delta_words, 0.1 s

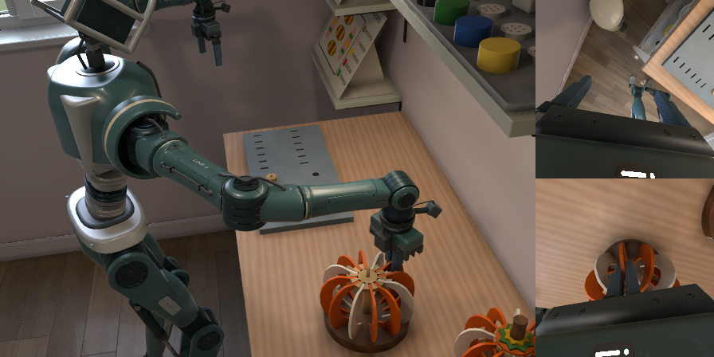R 204 923 917, 0 100 1, 54 0 -84, 5. L -242 796 1779, 0 100 0, 50 0 -87, 110. Base. Camera 1902, -4 59 81, 100 7 0

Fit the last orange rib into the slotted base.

R down 2 open 15 L right 0 B500500500
